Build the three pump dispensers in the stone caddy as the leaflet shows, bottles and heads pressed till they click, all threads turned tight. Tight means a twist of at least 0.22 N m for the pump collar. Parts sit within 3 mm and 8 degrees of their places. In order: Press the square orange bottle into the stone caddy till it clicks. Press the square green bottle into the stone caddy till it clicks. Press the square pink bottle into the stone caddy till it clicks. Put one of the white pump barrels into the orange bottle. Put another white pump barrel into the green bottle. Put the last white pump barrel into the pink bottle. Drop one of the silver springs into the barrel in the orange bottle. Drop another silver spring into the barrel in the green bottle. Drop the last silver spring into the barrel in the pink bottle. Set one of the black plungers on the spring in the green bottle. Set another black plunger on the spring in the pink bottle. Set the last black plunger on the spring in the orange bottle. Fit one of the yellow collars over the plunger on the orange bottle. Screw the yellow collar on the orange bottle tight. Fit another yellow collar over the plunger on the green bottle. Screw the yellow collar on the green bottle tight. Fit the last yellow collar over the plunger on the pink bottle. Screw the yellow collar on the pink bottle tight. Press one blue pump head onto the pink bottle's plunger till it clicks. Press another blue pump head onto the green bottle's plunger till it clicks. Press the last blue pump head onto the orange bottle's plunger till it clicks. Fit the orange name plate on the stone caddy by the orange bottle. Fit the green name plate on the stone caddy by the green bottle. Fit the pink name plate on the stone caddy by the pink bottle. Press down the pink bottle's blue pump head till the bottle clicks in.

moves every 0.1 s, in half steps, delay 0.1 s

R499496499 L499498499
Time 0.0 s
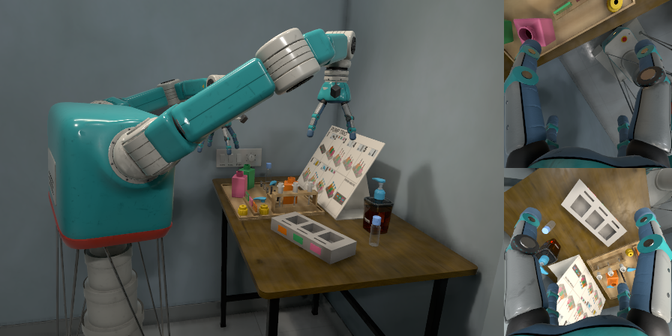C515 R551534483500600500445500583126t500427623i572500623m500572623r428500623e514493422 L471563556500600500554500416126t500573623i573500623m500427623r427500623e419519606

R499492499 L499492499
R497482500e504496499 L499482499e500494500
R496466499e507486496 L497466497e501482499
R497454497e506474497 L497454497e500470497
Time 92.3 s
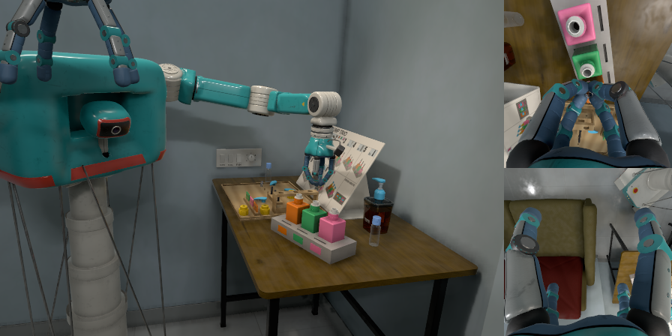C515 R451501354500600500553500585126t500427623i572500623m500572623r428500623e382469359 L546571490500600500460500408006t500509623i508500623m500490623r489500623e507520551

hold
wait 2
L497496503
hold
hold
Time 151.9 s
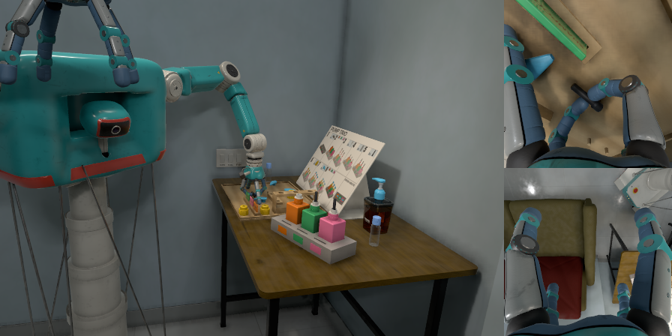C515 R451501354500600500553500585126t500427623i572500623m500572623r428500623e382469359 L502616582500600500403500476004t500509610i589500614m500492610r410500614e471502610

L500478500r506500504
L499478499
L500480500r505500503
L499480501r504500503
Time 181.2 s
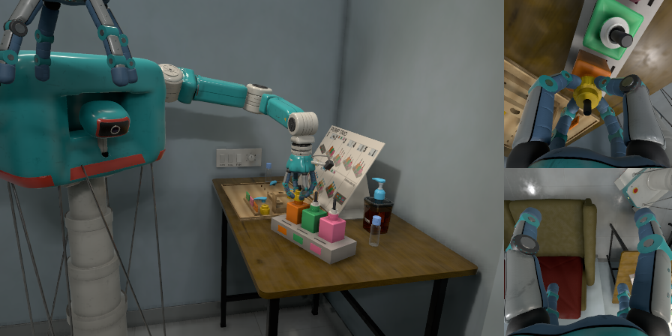C515 R450501354500600500553500585126t500427623i572500623m500572623r428500623e382469359 L536587505502600500498500400026t500519622i520500622m500480622r480500622e503519569

L499514501501614501500
L499512501500614500500
L500512500499616501500
L500512500501616501500
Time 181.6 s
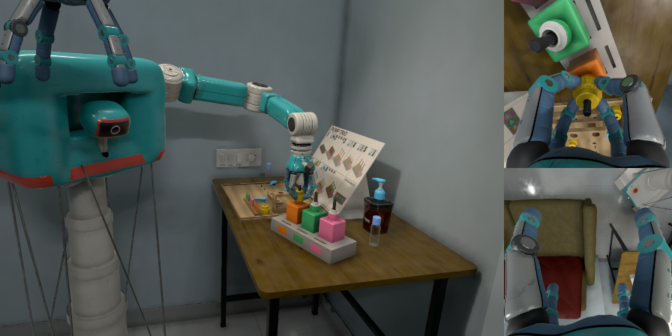C515 R450501354500600500553500585126t500427623i572500623m500572623r428500623e382469359 L536587505502600499423500436026t500519622i520500622m500480622r480500622e503518569

L500512500501614501500e503494494
L500512500500616500500
L500512500500618500500
L500512500500616500500
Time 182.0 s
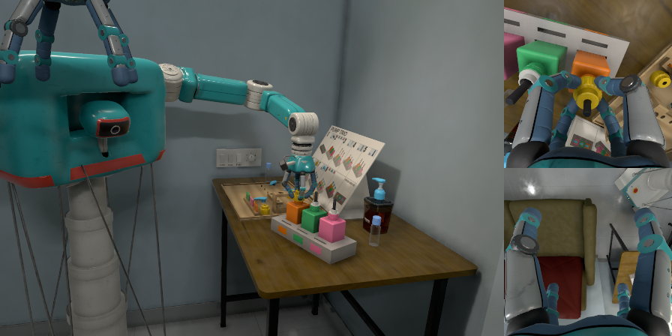C515 R450501354500600500553500585126t500427623i572500623m500572623r428500623e382469359 L536587505501600498401501517026t500519622i520500622m500480622r480500622e504516569

L500512500500616500500
L500512500500608500500
L500512500500568503500
L500512500500524503500
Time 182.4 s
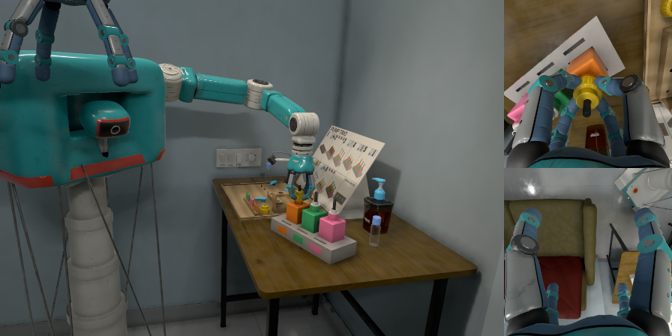C515 R450501354500600500553500585126t500427623i572500623m500572623r428500623e382469359 L536587505499600499436501577026t500519622i520500622m500480622r480500622e504516569

L499512501500506500500
hold
hold
L499506501t500480489i473500484m501528483r527500484
L499502501t500493497i490500496m500511496r510500496
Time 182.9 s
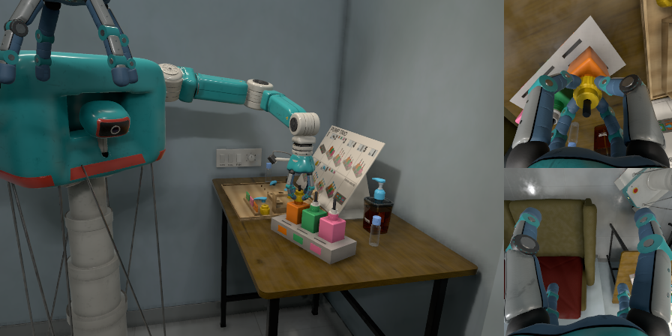C515 R450501354500600500553500585126t500427623i572500623m500572623r428500623e382469359 L536587505500600499438501579026t500519622i520500622m500480622r480500622e504516569

L499498501500498500500t500501500i501500500m500499500r499500500
L499496501500488500500t500502500i502500500m500498500r498500500
L499496501500452500500t500503500i502500500m500498500r498500500
L500498500500412500500t500504500i503500500m500497500r497500500
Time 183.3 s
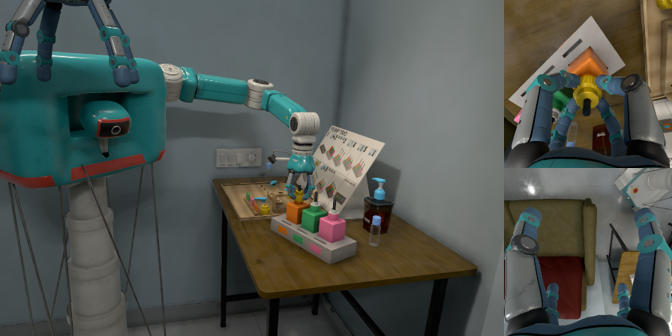C515 R451501354500600500553500585126t500427623i572500623m500572623r428500623e382469359 L536587505499600499431500573031t500522623i523500622m500477623r478500622e504516569

L500498500500394500500t500506500i505500500m500495500r494500500
L497498500500392500500
L497498500500392500500i503500501r496500501
L499496501500392500500i502500501
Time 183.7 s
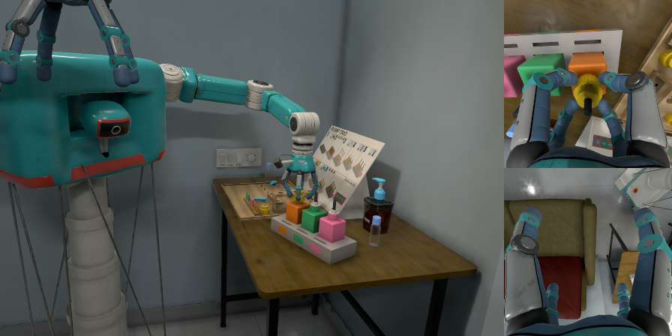C515 R451501354500600500553500585126t500427623i572500623m500572623r428500623e382469359 L536587505500600499400500503042t500528623i527500622m500473623r473500622e503517569

L499496501500390500500t500501501
L499498501500392500500
L497498500501392499500
L499498501501392499500
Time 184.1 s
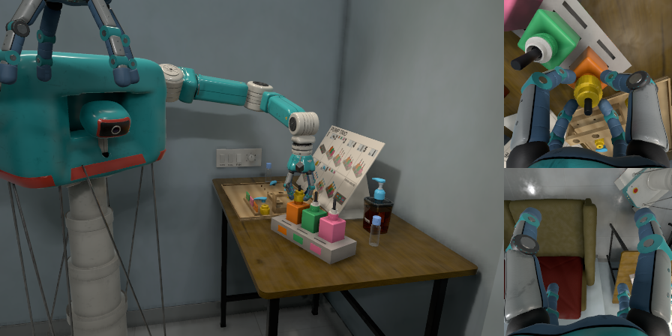C515 R451501354500600500553500585126t500427623i572500623m500572623r428500623e382469359 L536587505501600499430500428044t500529623i528500623m500472623r471500623e503518569

L500498500500390500500m500499501
L500498500500392500500
L497498500500392500500
L497498500501392499500
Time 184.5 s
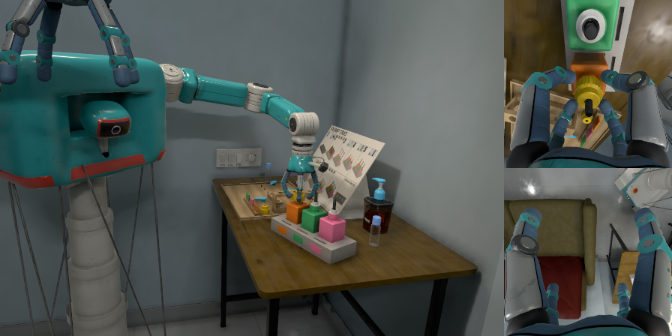C515 R451501354500600500553500585126t500427623i572500623m500572623r428500623e382469359 L536587505501600501506501400045t500529623i528500623m500471623r471500623e503519569

L499498501501390499500
L499498501500390500500
L499498501500390500500
L500498500501392499500
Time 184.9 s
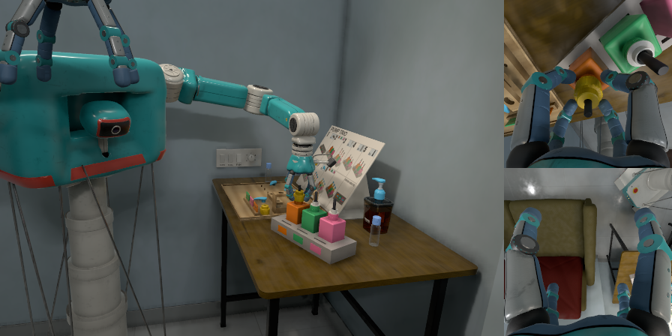C515 R451501354500600500553500585126t500427623i572500623m500572623r428500623e382469359 L536587505500600502578501437045t500529623i528500623m500471624r471500623e503521568

L500498500501392499500
L497498500500392500500e500500500
L499498501499394499500
L500496500501400499500
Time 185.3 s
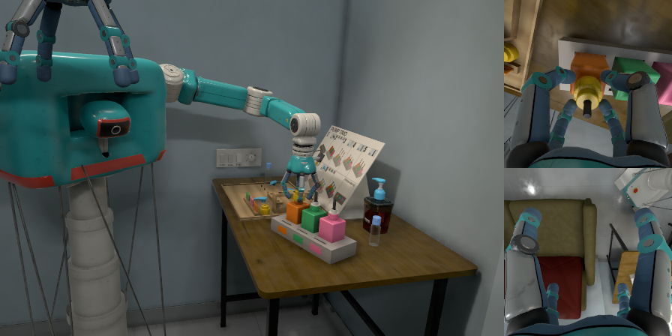C515 R451501354500600500553500585126t500427623i572500623m500572623r428500623e382469359 L536587505499600502599501514045t500529623i528500623m500471624r471500623e503522568

L497496500500436500500
hold
hold
L499498501
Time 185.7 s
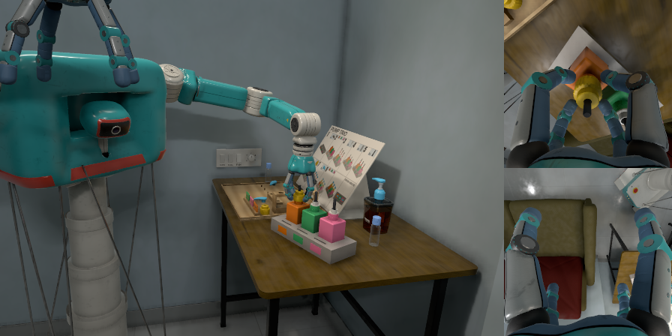C515 R451501354500600500553500585126t500427623i572500623m500572623r428500623e382469359 L536587505499600501586500550045t500529623i528500623m500471624r471500623e503522568

Lt500495500i496500500m500505500r504500500
Lt500494500i495500500m500506500r505500500
Lt500494500i495500500m500506500r505500500
Lt500494500i495500500m500506500r505500500
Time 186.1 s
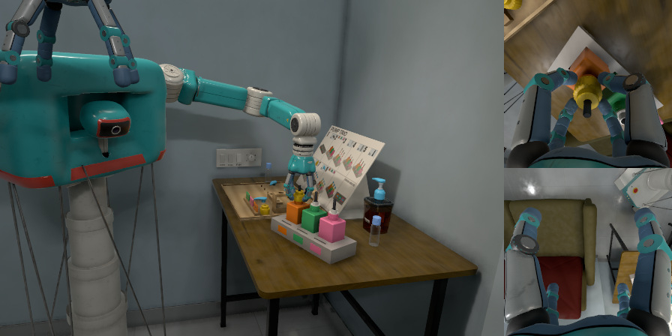C515 R451501354500600500553500585126t500427623i572500623m500572623r428500623e382469359 L536587505499600501587500550034t500524624i524500623m500476624r475500623e503522568

Lt500494500i495500500m500506500r505500500
Lt500499500i495500500m500506500r505500500
Lt500494497i493500497m500509496r507500497
Lt500483491i478500488m500523487r522500488
Lt500473484i467500477m500534476r533500477
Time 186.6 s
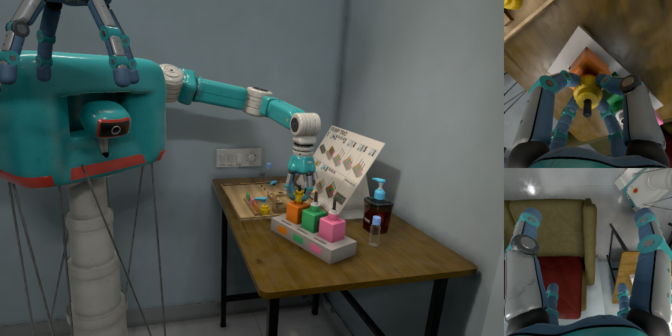C515 R451501354500600500553500585126t500427623i572500623m500572623r428500623e382469359 L536587505499600501587501550028t500521623i521500623m500479624r479500623e503522568

Lt500471482i464500474m500537472r536500474
L499498501t500472482m500537473
L499504501500502500500i465500475
L499510501500514500500
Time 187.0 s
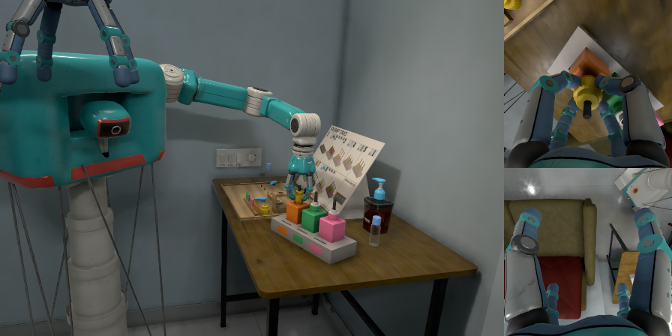C515 R451501354500600500553500585126t500427623i572500623m500572623r428500623e382469359 L536588505499600501587500549026t500520623i520500622m500480623r480500622e503522568

L499512501500550500500t500473483
L499512501500588500500
L499512501501606501500
L499512501501610501500
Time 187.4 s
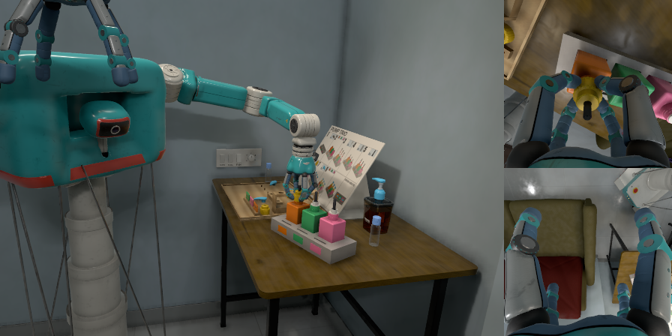C515 R451501354500600500553500585126t500427623i572500623m500572623r428500623e382469359 L536588505500600501600500496026t500520623i520500622m500480623r480500622e503522568

L499512501500612500500
L499512501500610500500
L499512501501612501500
L499512501501612501500
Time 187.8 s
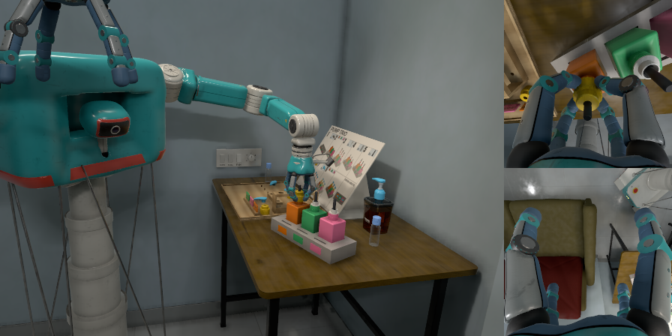C515 R450501354500600500553500585126t500427623i572500623m500572623r428500623e382469359 L536588505501600501564500423026t500519623i520500622m500480623r480500622e503520568

L500512503500610500500
L500512503499610501500
L500512503501610501500
L500512503501612501500
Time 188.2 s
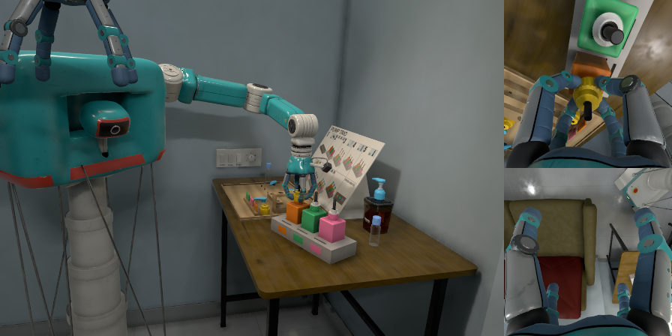C515 R450501354500600500553500585126t500427623i572500623m500572623r428500623e382469359 L536588505502600500487500401026t500519623i520500622m500480623r480500622e503519569

L500512503501612501500
L500512503500608500500
L501512504500610500500
L501512504501610501500
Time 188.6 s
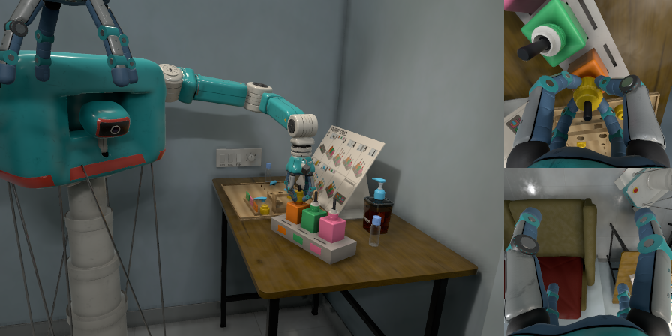C515 R450501354500600500553500585126t500427623i572500623m500572623r428500623e382469359 L536588505502600499418501443026t500520623i520500622m500480623r480500622e503518569

L501512504501610501500
L503512503500610500500
L503510503500612500500e503496494
L501510501501610501500i466500476r534500476e501496496
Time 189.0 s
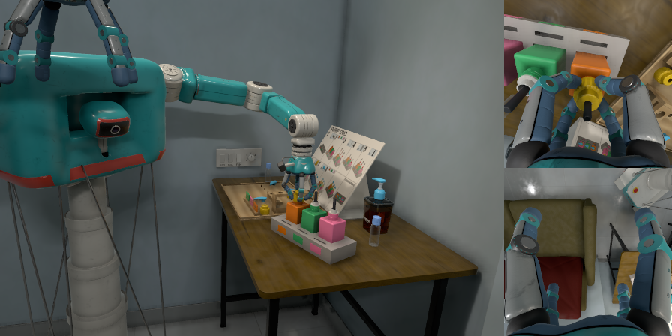C515 R450501354500600500552500585126t500427623i572500623m500572623r428500623e382469359 L536588505501600498402501522026t500520623i520500622m500480623r480500622e504517569

L501512501501610501500e501498496
L501512501500602500500
L501510501500564500500
L501510501500524500500
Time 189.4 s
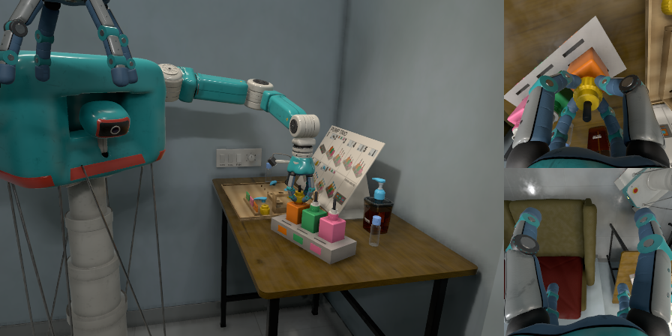C515 R450501354500600500553500585126t500427623i572500623m500572623r428500623e382469359 L536588505499600498438501578026t500520623i520500622m500480623r480500622e504516568

hold
hold
L501506501t500479488i472500483m500529482r527500484
L501500501t500492497i490500496m500511496r510500496
L501496501500498500500t500501500i501500500m500499500r499500500
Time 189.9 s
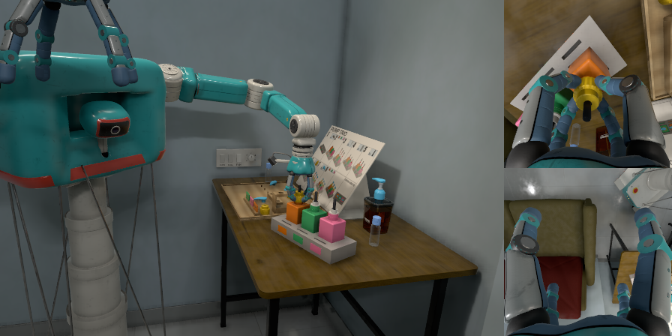C515 R451501354500600500553500585126t500427623i572500623m500572623r428500623e382469359 L536588505499600499440501580027t500520623i521500622m500480623r480500622e504516568

L501494501500488500500t500502500i502500500m500498500r498500500
L500496503500450500500t500503500i502500500m500497500r497500500
L500496503500412500500t500503500i503500500m500497500r497500500
L499496501500396500500t500505500i506500500m500494500r495500501
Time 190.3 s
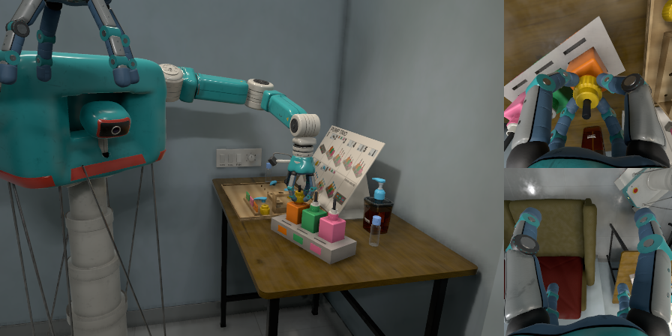C515 R451501354500600500553500585126t500427623i572500623m500572623r428500623e382469359 L536588505500600498416501554034t500524623i524500623m500476623r477500622e504516569

L499498501500390500500i506500500
L499498501500392500500t500503500i503500500r496500500
L497498500500390500500
L497498500500392500500
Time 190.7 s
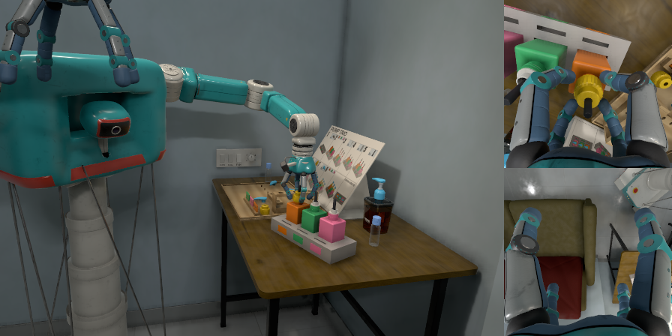C515 R451501354500600500553500585126t500427623i572500623m500572623r428500623e382469359 L536588505501600498403500474043t500528623i529500623m500472623r472500623e504517569

L497496500500390500500r499500500
L499496499500392500500
L499498501500392500500
L499498501500390500500
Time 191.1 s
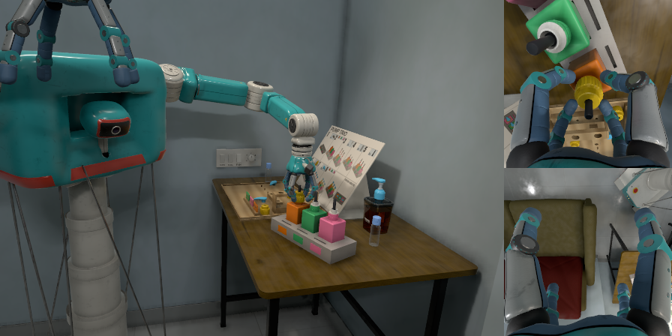C515 R451501354500600500553500585126t500427623i572500623m500572623r428500623e382469359 L536588505502600499455500411043t500528623i529500623m500471623r471500623e503518569

L497498500500392500500
L497498500501392501500
L499498501501390501500
L500496500501390499500
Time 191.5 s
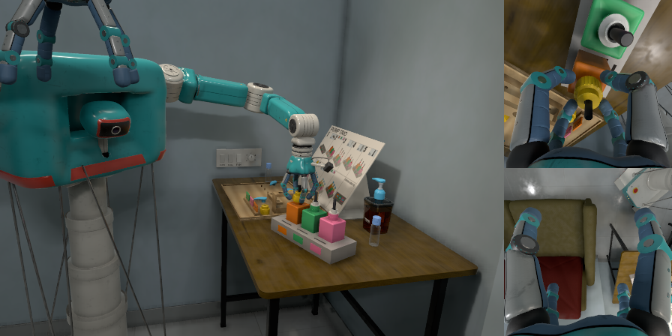C515 R451501354500600500553500585126t500427623i572500623m500572623r428500623e382469359 L536588505501600501535501406043t500528623i529500623m500471623r471500623e503519568

L500496500501392499500
L499498501500390500500
L499498501500390500500
L497498500501390499500
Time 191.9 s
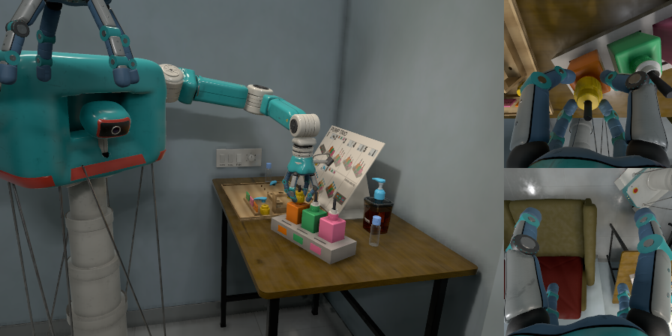C515 R451501354500600500553500585126t500427623i572500623m500572623r428500623e382469359 L536588505500600502593501463043t500528623i529500623m500471623r471500623e503521568

L497498500501390499500
L497496500500392500500
L499496501500398500500
L499498501500438500500
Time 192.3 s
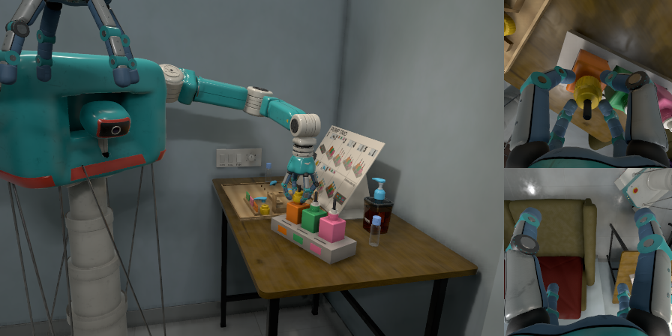C515 R451501354500600500553500585126t500427623i572500623m500572623r428500623e382469359 L536588505499600501591501542043t500528623i529500623m500471623r471500623e503522568

L499498501500478500500
hold
hold
Lt500495500i496500500m500505500r504500500
hold
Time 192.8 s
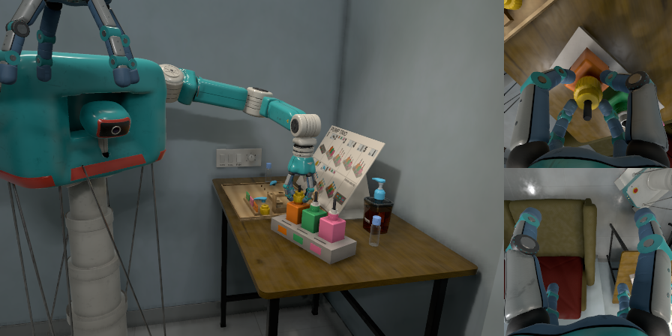C515 R451501354500600500553500585126t500427623i572500623m500572623r428500623e382469359 L536588505498600501586501550042t500527623i528500623m500472623r472500623e503522568

Lt500495500i496500500m500505500r504500500
Lt500495500i496500500m500505500r504500500
Lt500495500i496500500m500505500r504500500
Lt500499500i496500500m500505500r504500500
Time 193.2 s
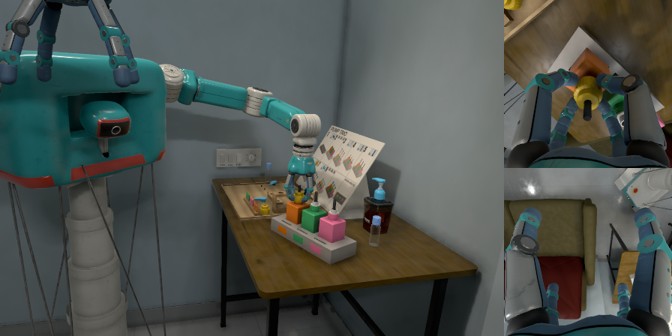C515 R451501354500600500553500585126t500427623i572500623m500572623r428500623e382469359 L536588505499600501587501550031t500522624i523500623m500477624r477500623e503522568

Li496500500m500500499r502500500
Li495500500m500500499r499500500
Lt500487495i487500494m500516493r514500494
Lt500478489i475500485m500530484r528500485
Lt500479489i474500484m500530483r528500484
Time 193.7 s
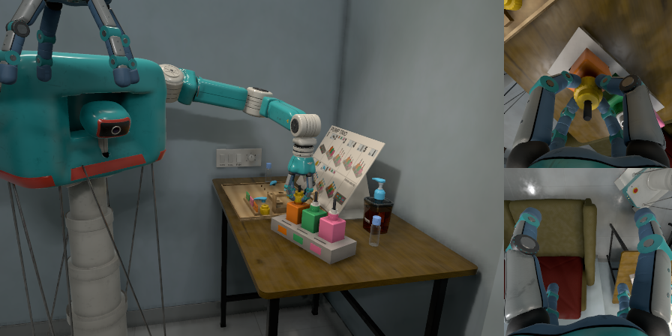C515 R451501354500600500553500585126t500427623i572500623m500572623r428500623e382469359 L536588505498600501587501550027t500520623i520500623m500479623r479500623e503522568

hold
L499500499m500528484
L499510499500504500500
L500512500500530500500t500479488i473500484m500530483r528500484
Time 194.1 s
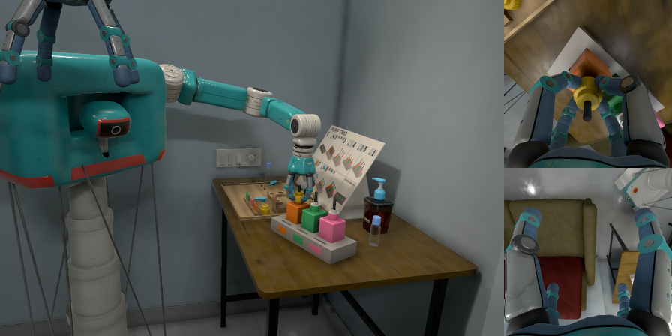C515 R451501354500600500553500585126t500427623i572500623m500572623r428500623e382469359 L536588505499600501587500549027t500520623i520500622m500479623r479500622e503523568

L499512501500572500500t500476486i470500480m500533479r530500481
L499512501500600500500t500474484i467500477m500536476r533500478
L497512500500610500500t500473483i466500476m500537474r535500476
L497512500500610500500
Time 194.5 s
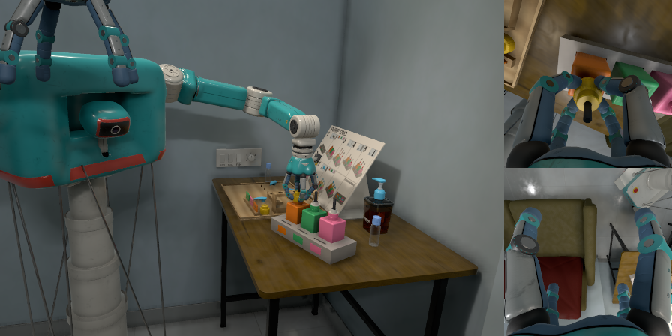C515 R451501354500600500553500585126t500427623i572500623m500572623r428500623e382469359 L536589505501600502599500486026t500519623i519500622m500480623r479500622e503522568

L499512501501610501500
L499512501501610501500
L499512501501610501500
L499512501500612503500e501492499
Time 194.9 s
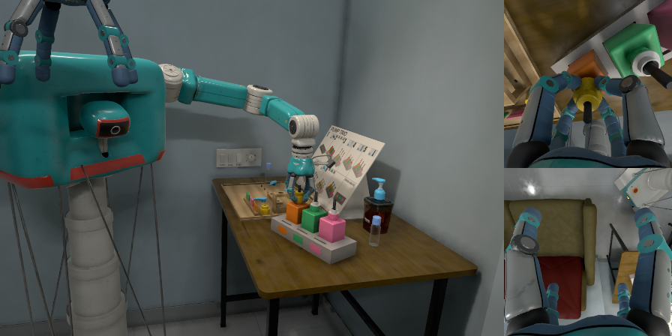C515 R450501354500600500553500585126t500427623i572500623m500572623r428500623e382469359 L536589505502600501556500417026t500519623i519500622m500479623r479500622e503520568

L499512501499610501500
L499512501500610500500
L499512501500610500500
L499512501501610501500
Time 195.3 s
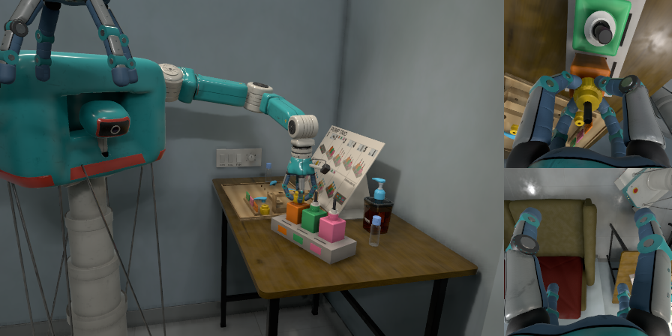C515 R450501354500600500553500585126t500427623i572500623m500572623r428500623e382469359 L536589505502600500477500403026t500519623i519500622m500479623r479500622e504518568

L499512501501610501500
L499512501500610500500
L500512503500612500500
L500512503501612501500
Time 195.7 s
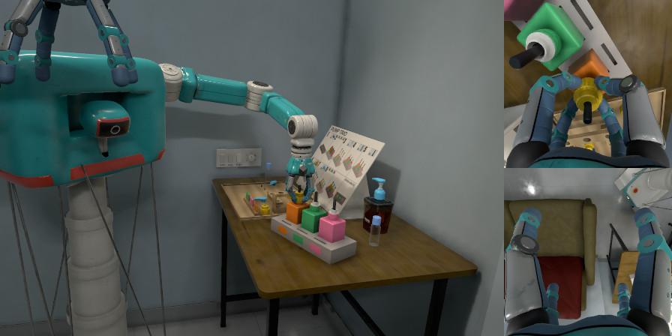C515 R450501354500600500553500585126t500427623i572500623m500572623r428500623e382469359 L536589505502600499413501451026t500519623i519500622m500480622r479500622e504517569

L500512503501612501500
L500512503499610501500
L500510503499610501500
L500512503501612501500
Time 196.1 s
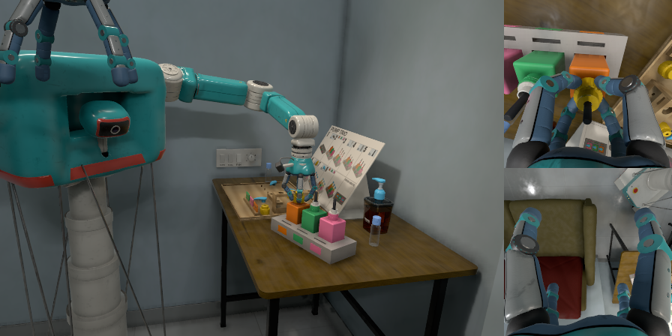C515 R450501354500600500553500585126t500427623i572500623m500572623r428500623e382469359 L536589505500600498405501531026t500519623i519500622m500480622r479500622e504517569

L501512501503610500500
L501510501500586500500
L501510501500542500500
hold
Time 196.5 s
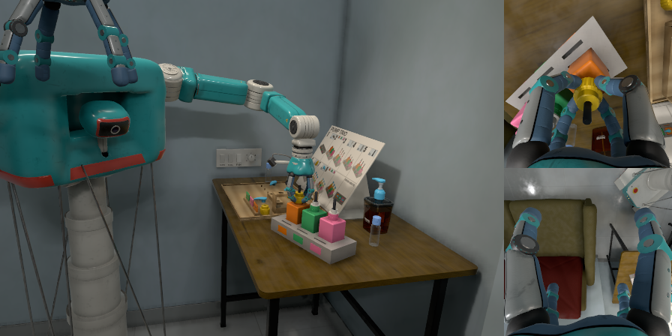C515 R450501354500600500553500585126t500427623i572500623m500572623r428500623e382469359 L536589505499600498439501579026t500519623i519500622m500480622r480500622e504516568

L500510500
hold
L500508500t500486493i481500490m499521490r520500490
L500502500t500501500i499500500m500501500r501500500
L499498501t500501500i501500500m500499500r499500500
L499496501500498500500t500502500i502500500m500498500r498500500
